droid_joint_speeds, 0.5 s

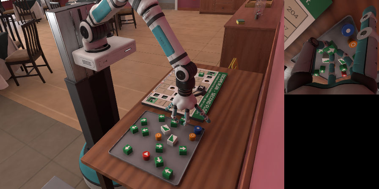R joints 3 49 93 0 38 80, 631 -34 64, 0 0 -100, 10 -99 0, 29, tips 0 -23 146, 103 -33 137, 13 19 146, -12 19 146, -102 -33 138. Torso joints 746. Base. Camera 956 -676 689, -55 63 -55, 78 61 -9

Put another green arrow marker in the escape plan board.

[-0.17, -0.10, 0.15, 0.00, -0.06, 0.17, 0.92, 0.000, 0.010, -0.005, -0.010, 0.003, 0.004, -0.004, -0.006, -0.005, 0.003, -0.007, -0.003, 0.007, 0.002, 0.004, 0.000, 0.000, 0.000, 0.000]
